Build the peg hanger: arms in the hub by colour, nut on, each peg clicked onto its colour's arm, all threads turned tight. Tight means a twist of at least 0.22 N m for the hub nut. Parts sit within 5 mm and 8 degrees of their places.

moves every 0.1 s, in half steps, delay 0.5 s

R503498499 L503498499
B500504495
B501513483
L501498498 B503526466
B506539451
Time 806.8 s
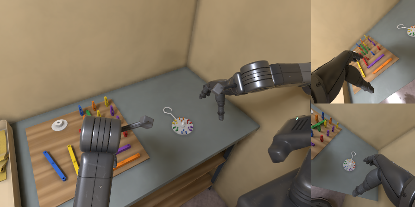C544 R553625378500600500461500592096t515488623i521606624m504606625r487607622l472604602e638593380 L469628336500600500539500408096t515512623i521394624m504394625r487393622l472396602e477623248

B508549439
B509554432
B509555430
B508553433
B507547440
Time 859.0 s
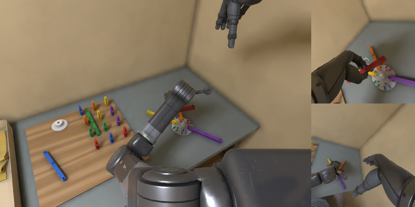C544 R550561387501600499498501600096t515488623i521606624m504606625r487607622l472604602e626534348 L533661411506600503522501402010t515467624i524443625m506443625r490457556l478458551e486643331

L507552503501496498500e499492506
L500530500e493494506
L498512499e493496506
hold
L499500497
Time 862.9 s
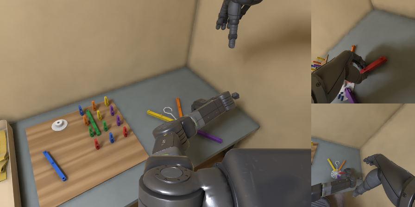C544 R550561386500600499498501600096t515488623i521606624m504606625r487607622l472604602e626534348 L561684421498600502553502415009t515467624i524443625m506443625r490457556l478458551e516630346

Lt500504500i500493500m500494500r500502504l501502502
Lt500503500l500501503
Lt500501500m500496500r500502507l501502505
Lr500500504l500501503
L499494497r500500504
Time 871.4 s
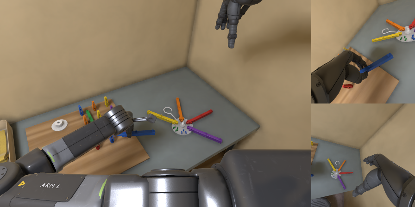C544 R550561386501600499498501600096t515488623i521606624m504606625r487607622l472604602e626534348 L481661375505600500504500400010t515467624i524443626m506442625r490458556l478458551e429603291

L615498515499586497500
L614498512498586499500
L610506510500582500500
L598520509500572500500
L575542505500554500500
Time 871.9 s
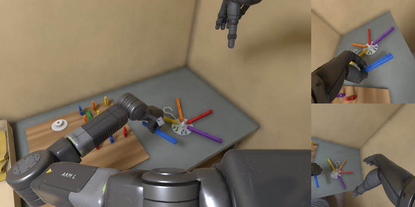C544 R550561386501600499498501600096t515488623i521606624m504606625r487607622l472604602e626534348 L507661381505600495436499423010t515467624i524443626m506442625r490458556l478458551e438615307

L547558503500536500500e553520534
L524562500500520500500
L509550500
L504532497
L501516498
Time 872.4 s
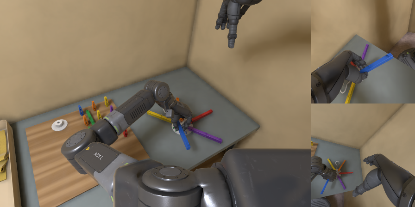C544 R550561387500600499498501600096t515488623i521606624m504606625r487607622l472604602e626534348 L533663384501600492402499480010t515467624i524443626m506442625r490458556l478458551e457623329

L501504498
hold
hold
L502500496498498499500t500489497r500499500
L502504496496496498500
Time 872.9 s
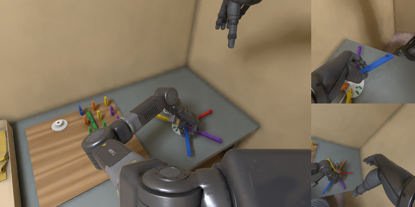C544 R550561386501600499498501600096t515488623i521606624m504606625r487607622l472604602e626534348 L539676385500600491400499498010t515467624i524443626m506442625r490458556l478458551e465627334

L502512496496494500500
L502516496496496500500
L502516496
L504512497
L505506498
L508504497
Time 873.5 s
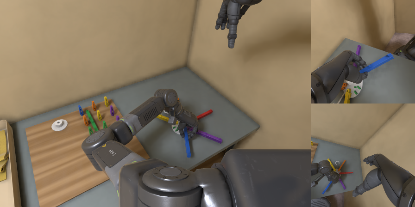C544 R550561386500600499498501600096t515488623i521606624m504606625r487607622l472604602e626535348 L539677384500599490400500497010t514467624i524443626m506442625r490457556l478458551e465628333

hold
L501500498
L495500497
L492500498
L492500498
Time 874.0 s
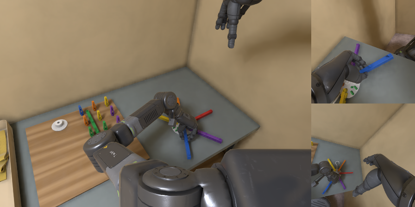C544 R550561386500600499498501600096t515488623i521606624m504606625r487607622l472604602e626535348 L540681384501599488400500495010t514467624i524443626m506442625r490457556l478458551e466629333

hold
L501500498
L508502497502500501500
L508506497508500502500
L506508496513500502500
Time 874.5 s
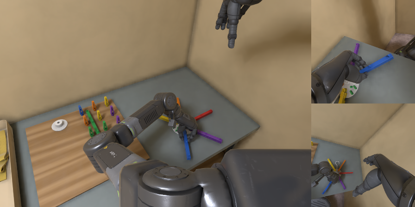C544 R550561386500600499498501600096t515488623i521606624m504606625r487607622l472604602e626535348 L539681384501599488400500495010t514467624i524443626m506442625r490457556l478458551e466630332

L502506496513500500500
L502504496509500500500
L502502496506500501500
hold
hold
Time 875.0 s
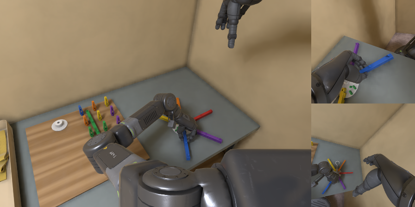C544 R550561386500600499498501600096t515488623i521606624m504606625r487607622l472604602e626535348 L539682384500599489400500495010t514467624i524443626m506442625r490457556l478458551e466630332

hold
L503496499500498500500
Lt501492498i500504499m500503499
L503498499500496500500t500497499i500502499m500501499
Lt500501500i500499500m500499500
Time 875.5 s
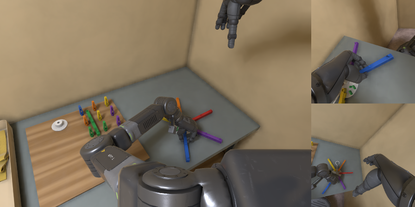C544 R550561386500600499498501600096t515488623i521606624m504606625r487607622l472604602e626535348 L539684384500600497400500495010t514467624i524443626m506442625r490457556l478458551e464631330

L503498499t500501500i499499500m500499500
L503496499t500502500i499498500m500498500
L503490499t500502500i500497500m500497500
L501478498m500498500
L496450498t500507500i500491500m500492500r500501502l500501501
L487424500503498499500t501512500i500487500m500488500r500500504l501502505
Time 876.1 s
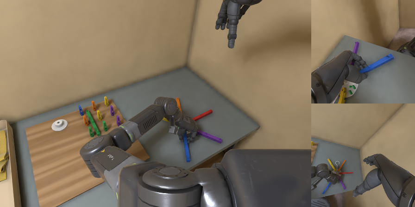C544 R550561386500600499498501600096t515488623i521606624m504606625r487607622l472604602e626535348 L540684384500600496400500493011t514468624i524442626m506441625r490457556l478458551e464631330

L460404505506494501500t501516500i500483500m500484500r500501504l500501504
L427402510509488500500t501513500i500486500m500486500r501503505l500501503
L389420514513484502500r500503504l500500502e424448459
L363448519516482503500t500503500r500501504e419450442
L345476524518480504500r500499503l501500502e423454430
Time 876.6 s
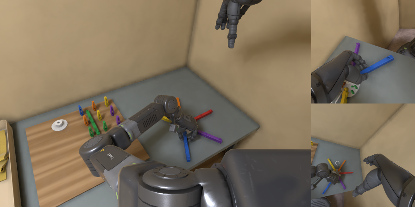C544 R550561386500600499498501600096t515488623i521606624m504606625r487607622l472604602e626535348 L539680384500600497400500493019t514471624i524437626m506437625r490457556l478459551e463630330

L340492524518478504500r500500502
L338498525520478505500r500500502l500500502
L342498525519478507500l500500502
L339498526518478509500
L339498526518478509500
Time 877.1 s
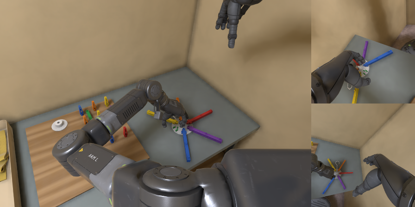C544 R550561386500600499498501600096t515488623i521606624m504606625r487607622l472604602e626534348 L520661387499600506401500483054t515488624i523419626m506419625r490460563l478460556e449619323

L340498524518478509500
L345498524518478509500
L359500522518480509500
L379506518514482509500e494490488
L417520511510488507500
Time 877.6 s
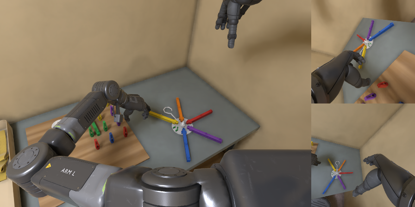C544 R550561386500600499498501600096t515488623i521606624m504606625r487607622l472604602e626535348 L480660394493598520406500465055t515488624i523419626m506418625r490460566l478460559e435610307

L452532508506492505500
L481536502
L496526500
L501512498
hold
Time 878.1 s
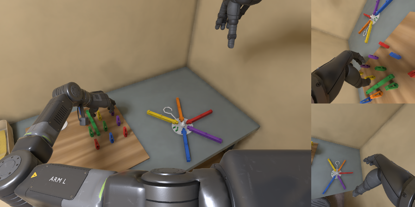C544 R550561386500600499498501600096t515488623i521606624m504606625r487607622l472604602e626535348 L444660401483593531413501450055t515488624i523419626m506418625r490460566l478460559e432606300

hold
hold
hold
L504494497496500498500t500497500i500503500m500503500
L502492496491500496500t500491500i500508500m500509500
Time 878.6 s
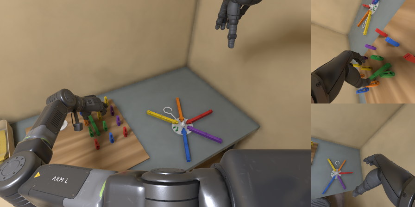C544 R550561387500600499498501600096t515488623i521606624m504606625r487607622l472604602e626535348 L437667402480592533415500447055t515488624i523419626m506418625r490460566l478460559e433609300

L498494490477500487500t500488500i500512500m500512500
L494494484466500479500t500489500i500512500m500512500
L494496480457500473500t500495500i500507500m500505500
L496494480459500474500t500497500m500504500
L500496487471500482500t500500499i500502500m500501500
L502496492485500490500t500495499i500504499m500504499r500500498l501500499
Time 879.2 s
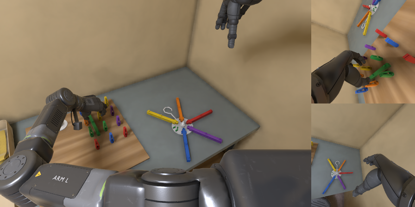C544 R550561386500600499498501600096t515488623i521606624m504606625r487607622l472604602e626535348 L437667402481594530415500447044t515483624i523424626m506424625r490460566l478460559e433609301

L503496495t500499500i500501500m500501500r500500499l501501500
Lt500496499i500502499m500502499
Lt500500501i500498500m500499500r500500501
hold
hold
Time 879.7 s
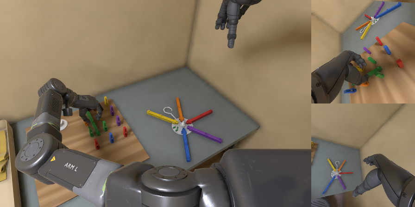C544 R550561387501600499498501600096t515488623i521606624m504606625r487607622l472604602e626535348 L436667397499600501415500447027t515475624i523434626m506433625r490460566l478460559e439610314

L503500499
L503506499
L503520499
L503536499
L505550498
L504554497t500496499i500503500m500502500
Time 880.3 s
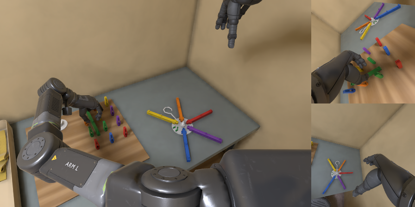C544 R550561386500600499498501600096t515488623i521606624m504606625r487607622l472604602e626535348 L436667397500600500415500447024t515473625i523434625m506434625r490460566l479461559e439610315

L503548499t500493499i500505500m500504500
L501536498t500494500m500504500
L504520497i500505500m500504500
L502506496t500497500i500504500m500504500
Lt500499500i500501500m500500501
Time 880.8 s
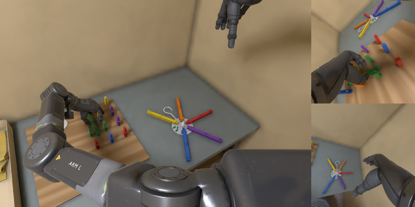C544 R550561386500600499498501600096t515488623i521606624m504606625r487607622l472604602e626535348 L436673397500600500415500447024t515473625i523434625m506434625r490460566l479461559e441613317

Lt500495498i500502499m500501499r500500499
Lt501490497i499504498m500503498r500500497l500500498
Lt501489497i499505498m500505498
Li499505498r500500497l501500497
Li499506498r500500497
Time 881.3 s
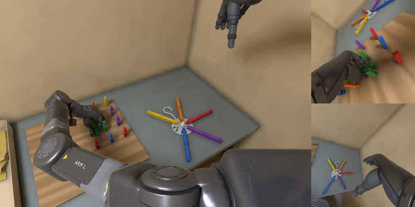C544 R550561387500600499498501600096t515488623i521606624m504606625r487607622l472604602e626535348 L436682397500600500415500447013t515467625i524439626m506439625r490460566l479461559e444616319

Lr500500497l501499497
L504496497r500500497
hold
Lr500499497l500500498
L502496496
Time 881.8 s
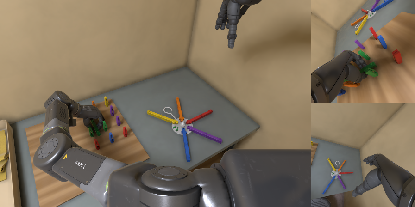C544 R550561386501600499498501600096t515488623i521606624m504606625r487607622l472604602e626535348 L436682397500600500415500447010t515465624i523440625m507440625r490460563l479461557e444616319

hold
Lt501490497r499499498l500499499
L503492499
L503484499
L501462498r500499499l500499499
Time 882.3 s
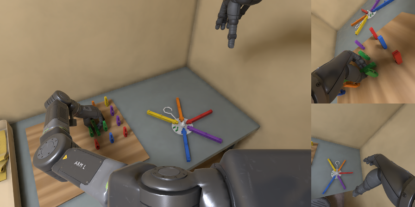C544 R550561386500600499498501600096t515488623i521606624m504606625r487607622l472604602e626535348 L436682397500600500415500447010t515465624i523440625m507440625r491460559l479460553e444616319

L502434496
L506414496500504500500e476464486
L518406495498510499500
L541420493498524499500
L571446490498542499500
L603474485496562498500
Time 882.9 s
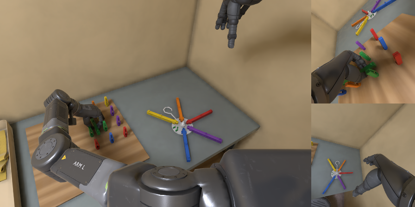C544 R550561387500600499498501600096t515488623i521606624m504606625r487607622l472604602e626535348 L436679397500600500415500447010t515465624i523440625m507440625r490459557l479459552e443615318

L626490482496578498500
L640496480496586500500
L647498479496590500500e548512563
L650496478494592499500e558510570
L650496478495592502500
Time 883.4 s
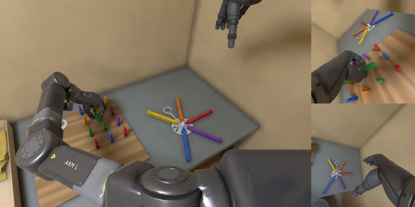C544 R550561386501600499498501600096t515488623i521606624m504606625r487607622l472604602e626535348 L443661396500600500408500460010t515465624i523440625m507440625r490458556l478459551e439608316

L645502478495590502500e574506573
L636508480496584503500e571490569
L612526484496568503500e567488560
L582546486497550501500e558504541
L549560490497530501500
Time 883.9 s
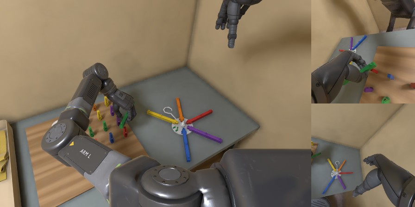C544 R550561387501600499498501600096t515488623i521606624m504606625r487607622l472604602e626535348 L475660391499600496404500529010t515465624i523440625m507440625r490458556l478459551e448611328

L525560494500514500500
L510546498
L504526497
L501510498500500500500
hold
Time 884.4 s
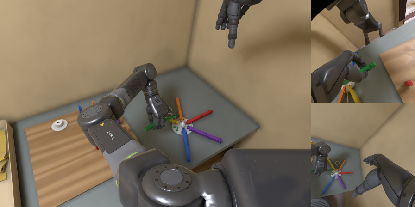C544 R550561387500600499498501600096t515488623i521606624m504606625r487607622l472604602e626535348 L504665387493600495440500580010t515465624i523440625m507440625r490458556l478459551e465611343

hold
hold
hold
hold
Lt502490497i500505499m499505498r500499500
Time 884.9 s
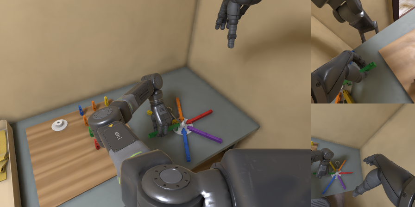C544 R550561386501600499498501600096t515488623i521606624m504606625r487607622l472604602e626534348 L507675387493600495446500584010t515465624i523440625m507440625r490458556l478459551e469615344

hold
L501498498
hold
hold
L502500496501500498500
L502504496503502499500
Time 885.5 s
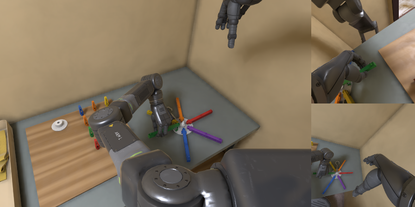C544 R550561386500600499498501600096t515488623i521606624m504606625r487607622l472604602e626534348 L507675387493600495446500584010t515465624i524440625m506440625r490458556l478459551e469615344

L503510495503502499500
L503516495501502498500
L502516496
L504512497
L504506495
L505502494502500501500
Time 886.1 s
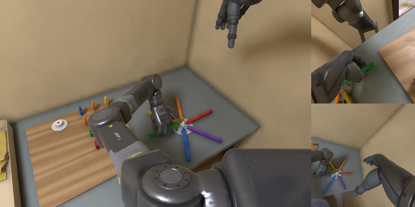C544 R550561386500600499498501600096t515488623i521606624m504606625r487607622l472604602e626534348 L507676387494600496446500584010t515465624i524440625m506440625r490457556l478459551e469615344

L503500495
L501498498
L498500504
L497498507
L497498505
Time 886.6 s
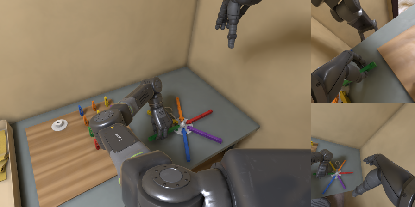C544 R550561387500600499498501600096t515488623i521606624m504606625r487607622l472604602e626534348 L508680386495600496447500585010t515465624i524440625m506440625r490457556l478459551e470617343

L499498502
L502500496
L503504495501500498500
L503508493503500493500
L503512495507500490500
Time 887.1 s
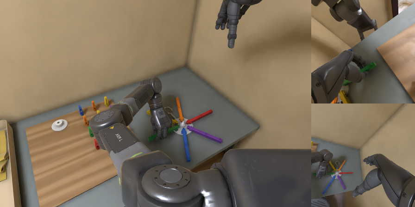C544 R550561386500600499498501600096t515488623i521606624m504606625r487607622l472604602e626534348 L507680387495600497447500585010t515465624i524440625m506440625r490457556l478459551e470617343

L500514496507500490500
L499512497506500492500
hold
hold
L504498497
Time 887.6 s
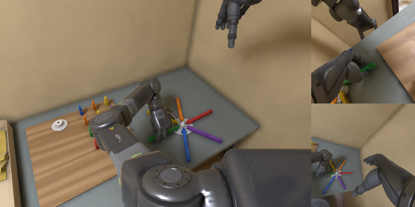C544 R550561386500600499498501600096t515488623i521606624m504606625r487607622l472604602e626534348 L507681387497600498447500585010t515465624i524440625m506440625r490457556l478459551e470618343

hold
hold
hold
Lt500493498i499504499m500503499
Lt500497499i500501499m500501499
Lt500501500i500499500m500499500
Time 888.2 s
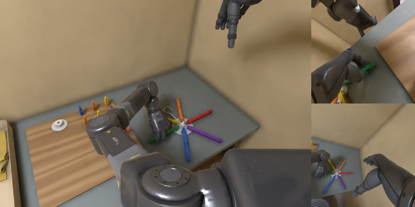C544 R550561386500600499498501600096t515488623i521606624m504606625r487607622l472604602e626534348 L507684387502600501447500585010t515465624i524440625m506440625r490457556l478459551e468619341

Lt500501500i500499500m500499500
Lt500502500i500498500m500498500
Lt500502500i500497500m500497500
Lt500505500i500495500m500495500r500501501l500501501
Lm500497500r500502504l501502503
Lr500501504l500502505
Lr500501507l500501503
L501496498t500501500l500500502
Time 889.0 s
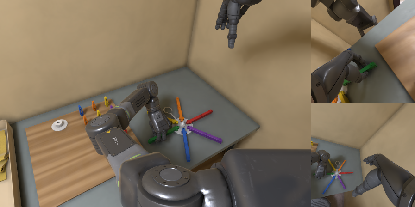C544 R550561386500600499498501600096t515488623i521606624m504606625r487607622l472604602e626534348 L507684386502600501447500585013t515467624i524439625m506438625r490457556l478459551e468619341

L501490498r500501505l501500502
L501478498t500503500i499498500m500497500r500500502
L498450499500496500500t500508500i499492500m500492500l500500502
L491424500500492500500t500511500i500489500m500489500r500500501l500500502e470468497
L472404502500478500500e453458487
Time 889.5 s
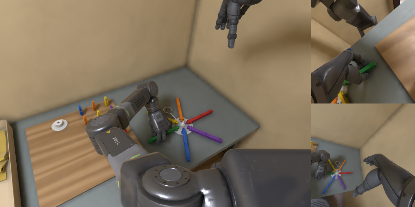C544 R550561386500600499498501600096t515488623i521606624m504606625r487607622l472604602e626534348 L507684386502600501447500585022t515472624i524434625m506434625r490459561l478461555e468619341

L449402505500460500500l500500502
L421424507500440500500i500499500
L400452510500426500500
L388478511498416499500
L386490512498414499500
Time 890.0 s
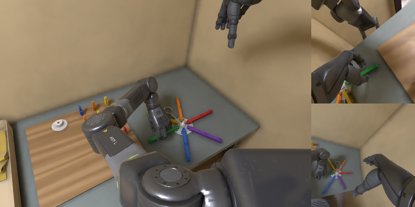C544 R550561387500600499498501600096t515488623i521606624m504606625r487607622l472604602e626535348 L506676387502600502445500583037t515479624i523427625m506427625r490460566l478461558e464616340

L386496512500412500500
L386498512500412500500e448480433
L386498512500412500500e453476436
L386498512500414500500
L386498512499412502500
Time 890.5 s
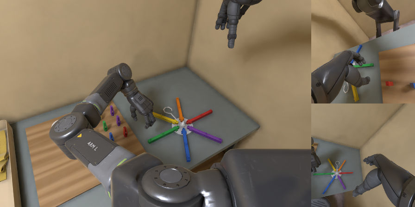C544 R550561386500600499498501600096t515488623i521606624m504606625r487607622l472604602e626534348 L487661389501600502412500547046t515484624i524423625m506423625r490460566l478461560e449609329

L388498513500414500500
L387496515500414500500
L385496514500412500500
L385496514499412502500
L386496512502412501500
